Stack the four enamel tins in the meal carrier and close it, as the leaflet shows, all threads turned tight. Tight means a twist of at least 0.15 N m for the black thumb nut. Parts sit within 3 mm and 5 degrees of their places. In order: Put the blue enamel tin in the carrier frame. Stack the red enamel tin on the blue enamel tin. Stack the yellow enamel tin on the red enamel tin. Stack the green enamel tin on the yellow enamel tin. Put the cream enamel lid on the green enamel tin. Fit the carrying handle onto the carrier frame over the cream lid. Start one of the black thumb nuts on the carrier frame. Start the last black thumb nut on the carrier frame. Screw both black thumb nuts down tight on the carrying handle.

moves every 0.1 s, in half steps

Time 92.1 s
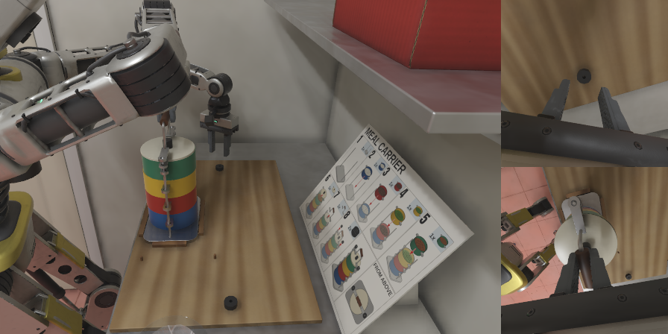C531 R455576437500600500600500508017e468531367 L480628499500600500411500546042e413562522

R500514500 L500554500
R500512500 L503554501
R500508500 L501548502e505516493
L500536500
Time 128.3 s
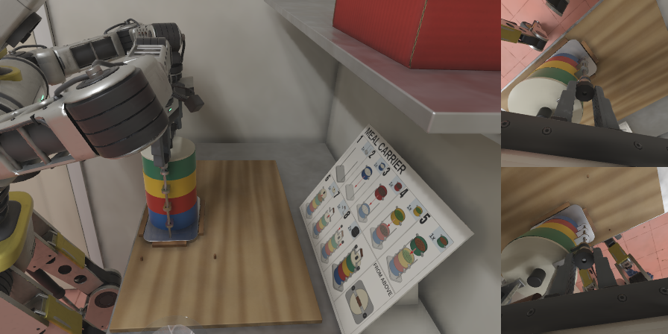C531 R457589413500600500474500403026e466533342 L454589454500600500578500562024e418548515

R503500496500616500500e486474498 L501500502500614500500
R503500496500602500510 L501500502500598500510
R503500496499524498508 L501500502500520500500
R502500499500438500500 L501500502500438500500e496488502
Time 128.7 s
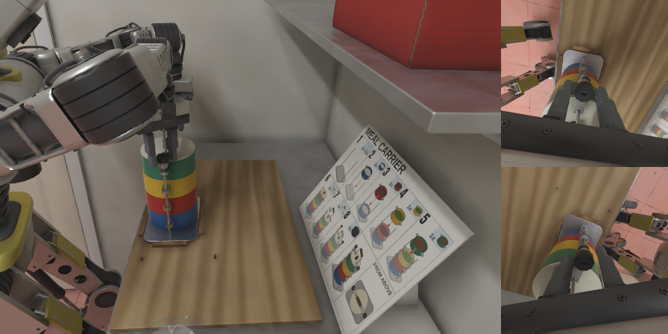C531 R457589413500600500426500433034e464530341 L454589454500600500599500511034e418550515

R500500500500396500500 L500500500500396500500
R498500501500388500500 L500500500500386500500
R500500500500386500500 L500500500500386500500
R500500500500386500500 L500500500500386500500e494480501
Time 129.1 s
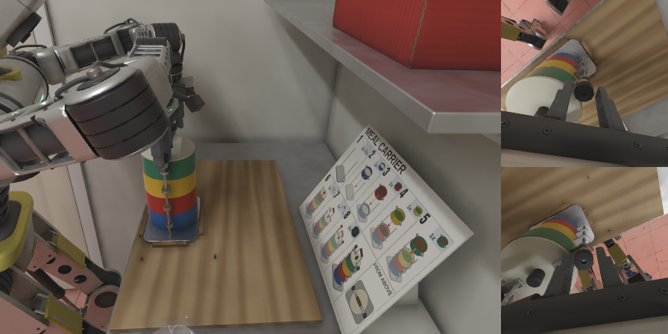C531 R457589413500600500486500401034e466535341 L454589454500600500569500572034e417547515

R500500500500386500500 L500500500500386500500
R500500500499386498500e505514502 L500500500500386500500
R500500500499388498500 L500500500498386501500
R500500500500394500500 L500500500500394500500e494482501
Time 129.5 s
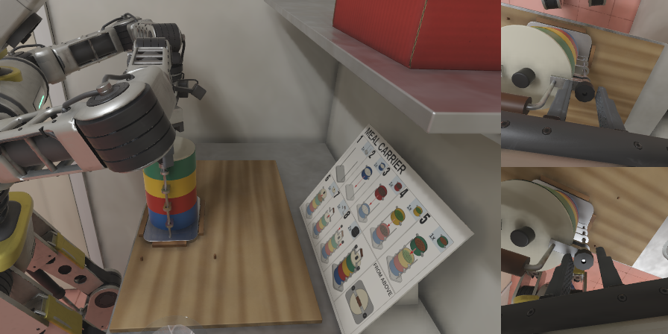C531 R457589413500600500564500424034e468538342 L454589454500600500493500600034e416543515

R500502500500432500500 L500500500500434500500
R500500500500476500500 L500500500500476500500
L500500500
hold
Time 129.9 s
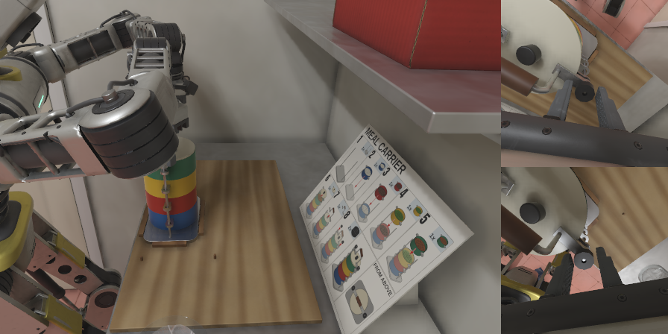C531 R457589413500600500589500455034e468540342 L454589454500600500454500589034e416541515

R500500500500508500466 L500500500500508500466
R500500500500546500500 L500500500500546500500
R500500500500588500500 L500500500500588500500
R502500499500610500500e490478498 L500500500500610500500e504514503
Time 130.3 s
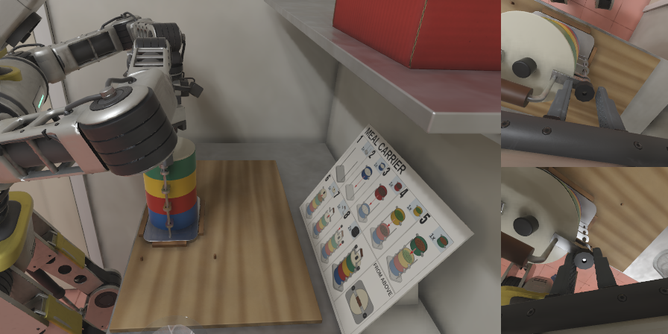C531 R457589413500600500570500429025e468539342 L454589454500600500485500599034e416543515

R502500499500614500500 L500500500500614500500
R502500499500614500500 L500500500500614500500
R502500499500614500500 L500500500500614500500
R502500499500614500500e489476496 L500500500500614500500e503512501
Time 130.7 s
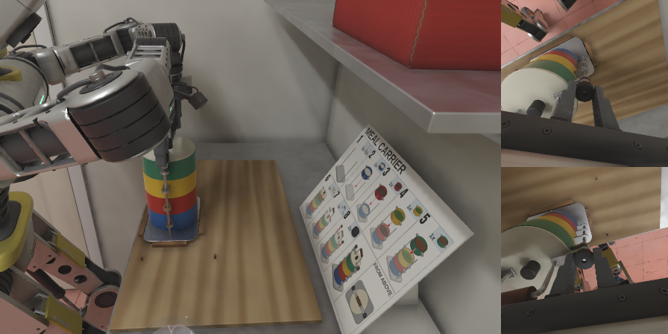C531 R457589413500600500494500400025e466534342 L454589454500600500564500577024e417547515

R502500499500614500500 L500500500500614500500
R502500499500614500500 L501500502500612500500
R501500497500598500510 L501500502500598500510
R501500497499520498509 L501500502500520500500
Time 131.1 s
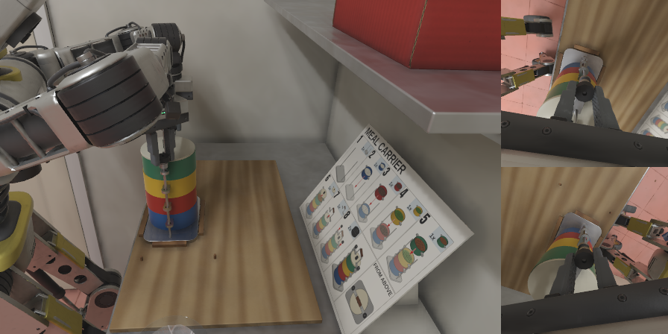C531 R457589413500600500424500435035e464530342 L454589454500600500600500508024e418550515

R502500499500436500500e504508498 L501500502500436500500e496488502
R500502500500396500500 L500500500500396500500
R500500500500388500500 L500500500500388500500
R500500500500386500500 L500500500500386500500e494480501
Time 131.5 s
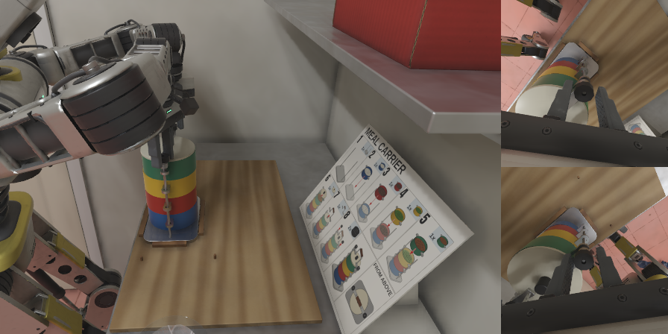C531 R457589413500600500476500403034e465533341 L454589454500600500577500564034e417547515

R500500500500386500500 L500500500500386500500
R500500500500386500500 L502500499499386498500
R500500500500386500500e507516501 L500500500500386500500
R500500500500388500500 L500500500498386501500
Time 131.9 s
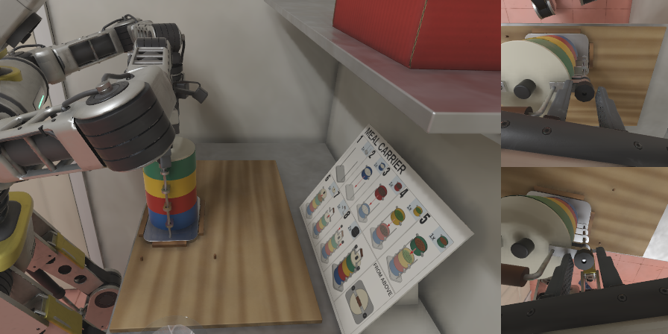C531 R457589413500600500547500412034e467538342 L454589454500600500514500599034e416544515

R500500500500402500466 L500500500500402500466
R500500500500478500500 L500500500500480500500
R500500500500564500500 L499500498500564500500e502504499
R500500500500606500500e490476498 L500500500500606500500
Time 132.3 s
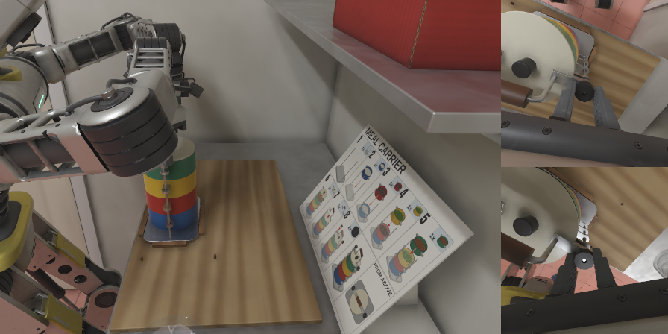C531 R457589413500600500570500429025e468539342 L454589454500600500486500599026e416543515

R502500499500614500500 L500500500500614500500
R502500499500614500500 L500500500500614500500
R502500499500614500500 L500500500500614500500
R502500499500614500500e490476498 L500500500500612500500
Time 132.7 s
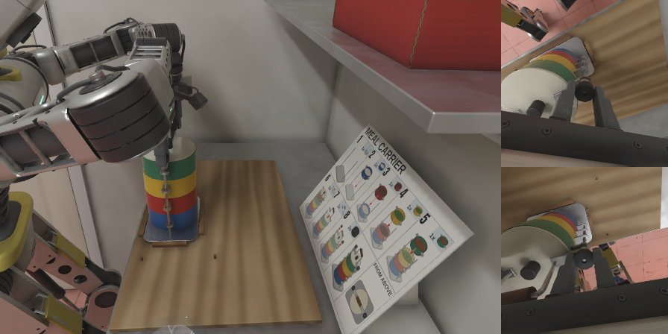C531 R457589413500600500494500400024e466535342 L454589454500600500564500577026e417547515

R502500499500614500500 L501500502500612500500
R501500497500614500500 L501500502500614500500e501510502
R501500497500598500510 L501500502500600500510
R501500497500522500500 L501500502500522500508
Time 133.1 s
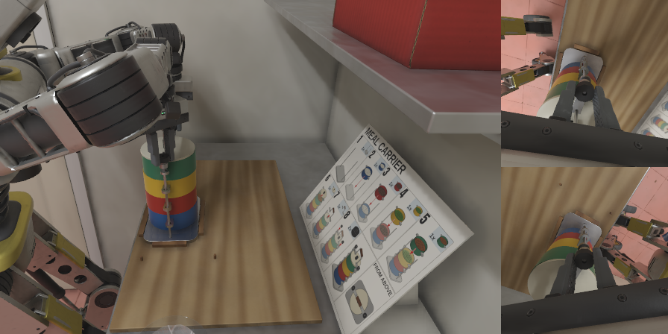C531 R457589413500600500425500434026e464530342 L454589454500600500600500508035e418549515

R501500497500438500500 L500500500500436500500
R500500500500394500500e507516501 L500500500500394500500
R500500500500386500500 L500500500500388500500e496482500
R500500500499386498500 L500500500500386500500
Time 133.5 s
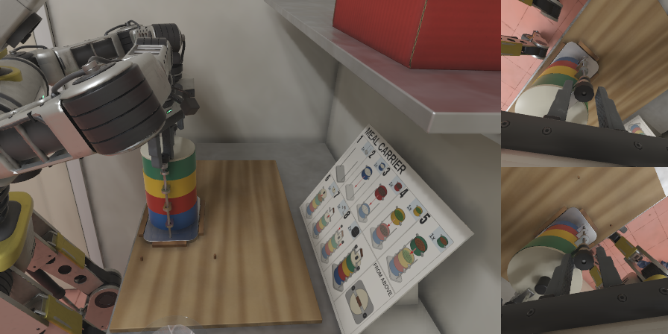C531 R457589413500600500476500403034e465533341 L454589454500600500577500564034e417548515

R500500500500388500500 L500500500500386500500
R500500500500388500500 L500500500500386500500e494482501
R500500500500386500500 L500500500500386500500
R500500500500386500500 L500498500498386501500
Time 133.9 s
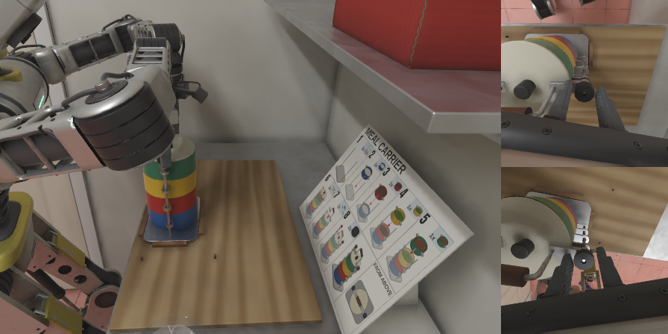C531 R457589413500600500547500412034e467538342 L454589454500600500514500599034e416544515

R500500500500402500466e505512502 L500500500498402501466
R500500500500480500500 L500500500500480500500
R500500500500562500500 L500500500500564500500
R500500500500604500500 L500500500500606500500e503512501
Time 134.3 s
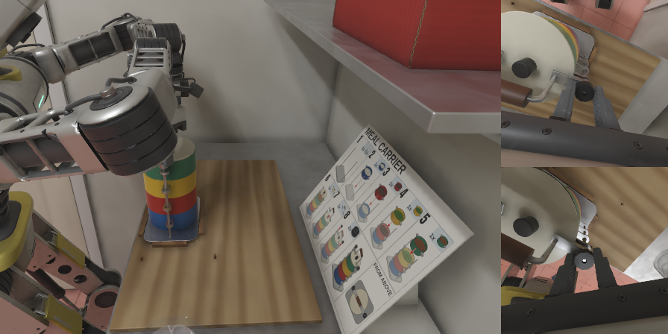C531 R457589413500600500570500429026e468539342 L454589454500600500485500599026e416544515

R500500500500614500500 L500500500500614500500
R502500499500616500500e490476498 L500500500500614500500
R502500499500614500500 L500500500500614500500
R501500497500614500500 L500500500500614500500
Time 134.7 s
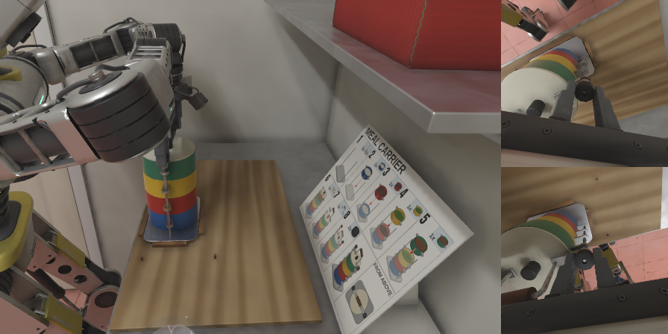C531 R457589413500600500494500400025e466534341 L454589454500600500563500577026e417547515

R499500498500606500500 L501500502500606500500
R499500498500568500500 L501500502500568500500
R499500498500528500500
L501500502502506499500
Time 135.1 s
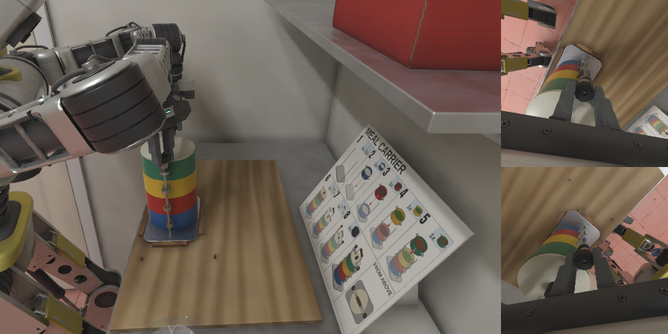C531 R457589413500600500446500416024e465532341 L454589454500600500593500537026e418549515

hold
R499500498500508500500 L501500502500508500500e496492502
R499500498500546500500e491484500 L501500502500546500500
R499500498500572500510 L501500502500574500510
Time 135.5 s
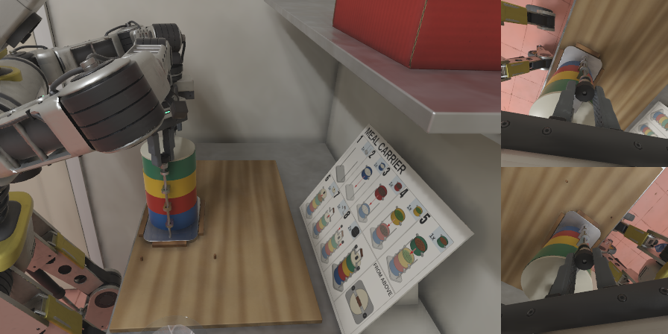C531 R457589413500600500435500424024e464531341 L454589454500600500597500524026e418549515

R499500498498518501500 L501500502502522499508
R499500498498440501500 L500500500500448500500
R502500499500398500500 L500500500500408500500
R500500500500388500500 L500500500500398500500
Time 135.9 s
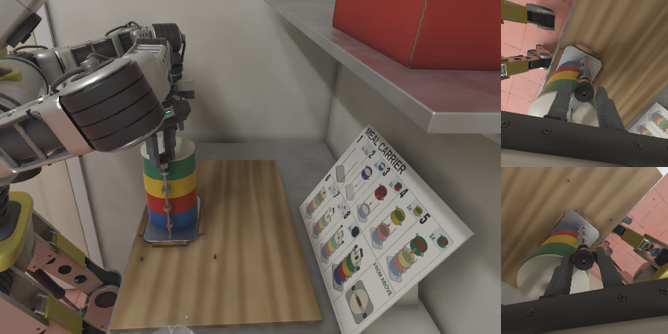C531 R457589413500600500446500416034e465532341 L454589454500600500594500533034e418549515

R500500500500388500500e507518501 L500500500500398500500e496482500
R500500500500388500500 L500500500500398500500
R500500500500388500500 L500500500500398500500
R500500500500388500500 L500500500500400500500
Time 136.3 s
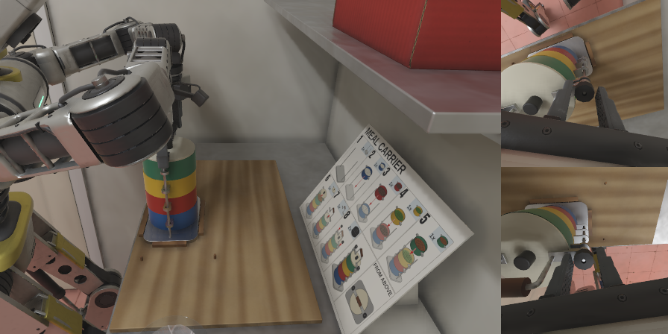C531 R457589413500600500536500407034e467537342 L454589454500600500538500593034e417546515

R500500500500388500500e507516501 L500500500500400500500e494482501
R500500500500402500466 L500500500500412500466
R500500500500476500500 L500498500500480500500
R500500500500554500500 L500500500500556500500
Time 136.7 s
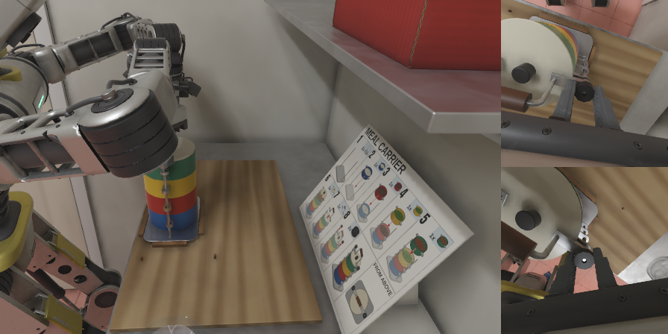C531 R457589413500600500583500444026e468540342 L454589454500600500484500599026e416543515

R500500500500594500500 L500500500500596500500
R503500501500604500500e492478497 L500500500500604500500
R503500501500604500500 L500500500500602500500
R504500498499604498500 L500500500500602500500e501508502
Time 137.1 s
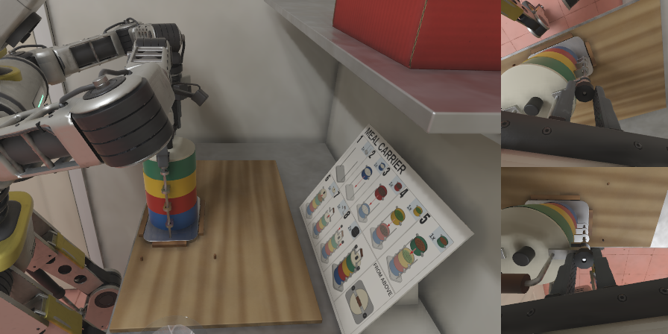C531 R457589413500600500523500403024e467536342 L454589454500600500556500583026e417547515

R504500498499606498500 L500500500500602500500
R504500498499606498500 L500500500500602500500
R504500498500606500500e488476499 L500500500500604500500
R503500496500600500500 L500500500502596499500
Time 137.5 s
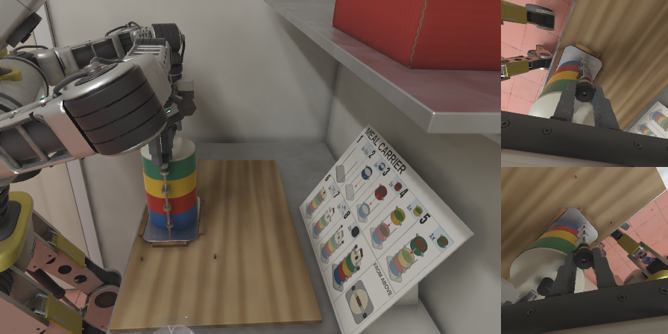C531 R457590413500600500460500409025e465532342 L454589454500600500595500532024e418550515

R503500496500564500500 L502500499502562499500
R503500496499528498500
hold
L500500500500504500500
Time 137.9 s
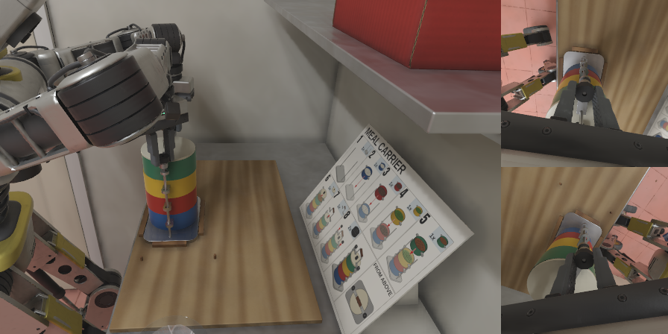C531 R457590414500600500430500429024e464530342 L454589454500600500600500497024e418551515

hold
hold
R502500495500542500500 L500500500500542500500e494476501
R502500495500574500500 L500500500500574500500
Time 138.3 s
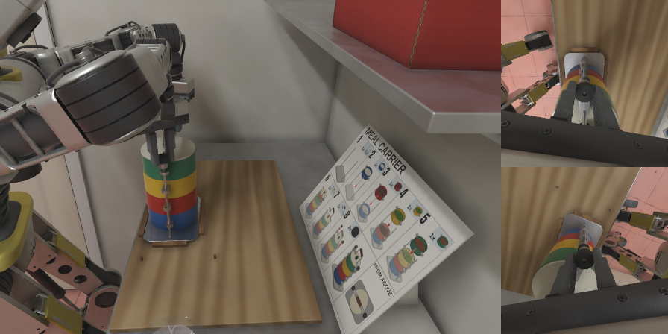C531 R457590414500600501423500436024e464530341 L454589454500600500599500486024e418549515

R502500495498560501500 L500500500500556500500
L500500500500524500500
hold
hold
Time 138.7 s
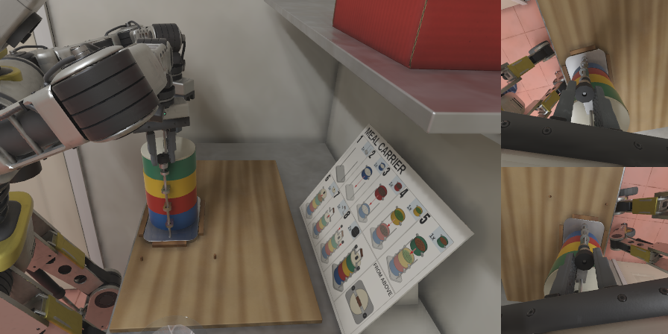C531 R457590413500600500410500457025e463529341 L454589454500600500593500462025e418549515

R501500497499504498510
hold
hold
hold
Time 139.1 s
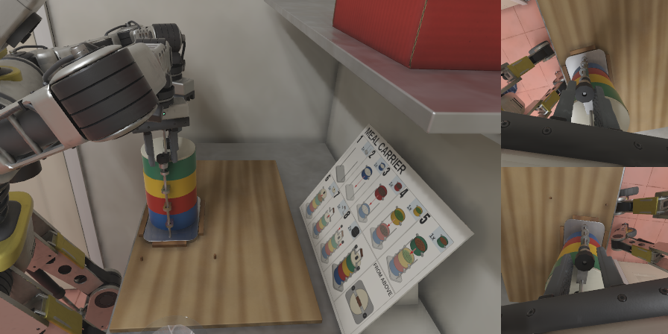C531 R457590413500600500409500459035e463528341 L454589454500600500593500462025e418549515

R500500500500494500500
R500498500500464500500
R500498500498430501500
R500500500498414501500
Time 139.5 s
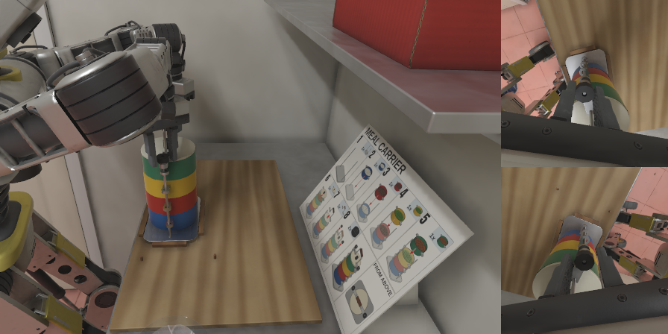C531 R457589413500600499428500430035e464530341 L454589454500600500592500462025e418549515

R500500500500410500500e506514499
R499500498500410500500
R499500498500410500500
R500500500500410500500
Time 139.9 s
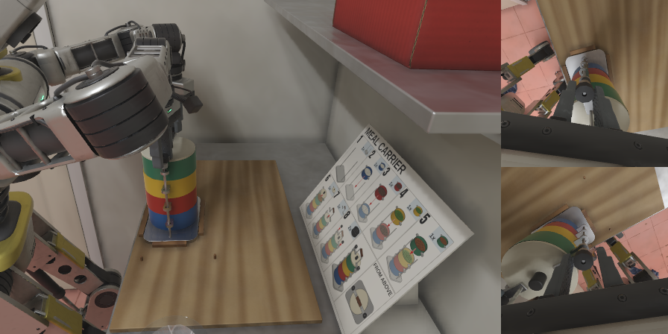C531 R457589413500600500487500401035e466534341 L454589454500600500592500462025e418549515

R500500500500416500500
R500500500500446500500
hold
hold
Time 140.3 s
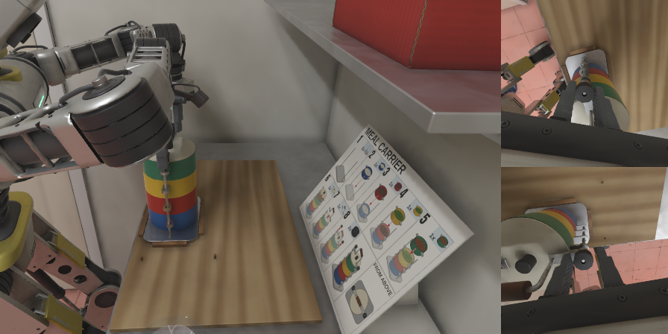C531 R457589413500600500519500402035e467536341 L454589454500600500592500462025e418549515

R500500500500500500465
hold
hold
hold
R501500497498506501500 L500500500500508500500
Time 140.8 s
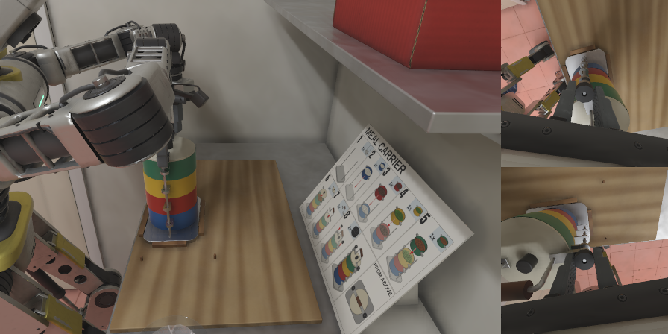C531 R457589413500600500519500402026e467536342 L454589454500600500592500462025e418549515

R501500497500536500500e495488498 L500500500500538500500
R501500497500570500500 L502500499500570500500
R501500497500588500500 L501500497502586499500e505504496
R501500497500592500500 L499500498502590499500e497484499
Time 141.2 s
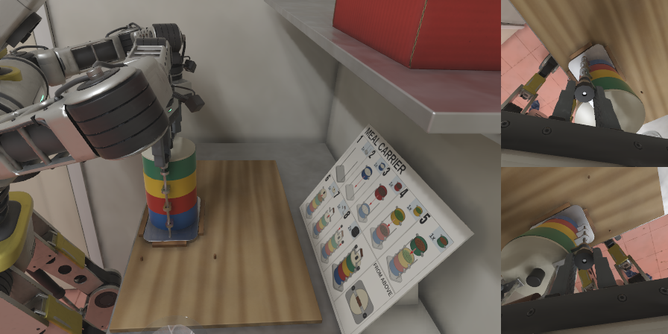C531 R457589413500600500479500402025e466534341 L454589454500600500569500428026e418550515

R501500497500592500500 L502500499500592500500
R501500497500586500500 L502500499500584500500e498498501
R501500497500556500500 L502500499500554500500
L499498498500522500500
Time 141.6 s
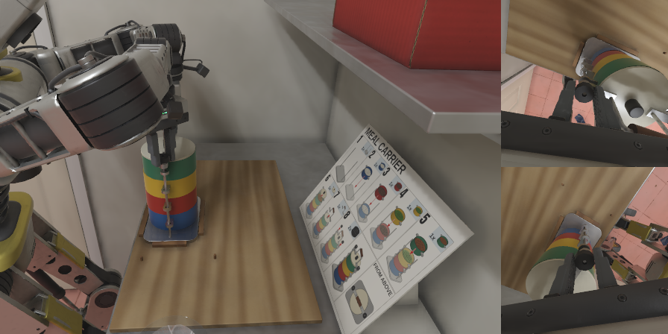C531 R457589413500600500433500426026e464531341 L454589454500600500524500403026e418548515

R499500498500506500500
hold
hold
R499500498500500500510 L499498498500502500510
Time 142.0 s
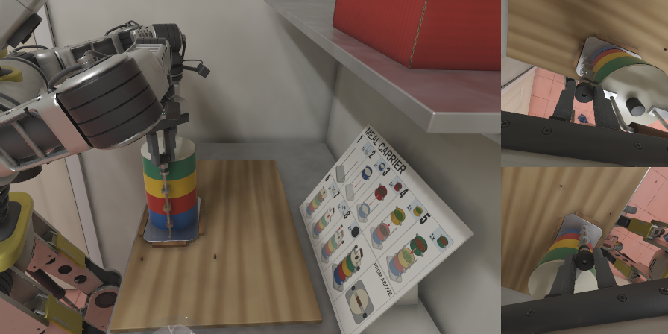C531 R457589413501600500429500429025e464531341 L454589454500600500520500402026e418548515

L499498498500502500509
L500500500
hold
R500496500 L501498502
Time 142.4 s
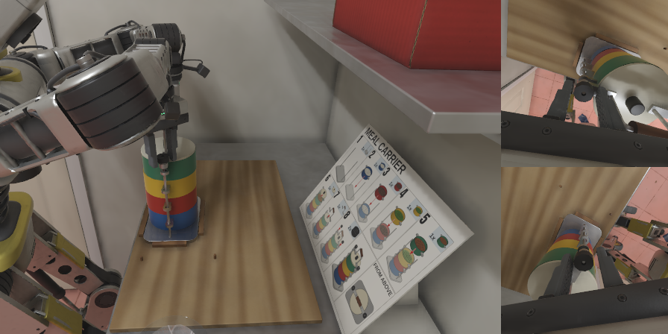C531 R457589413501600500429500429035e464531341 L454589454500600500519500402035e418548515

R500478500 L500478500
R501456497 L499456503e492462497
R501446479 L497444521e478450509
R503444456 L497444544e467458520
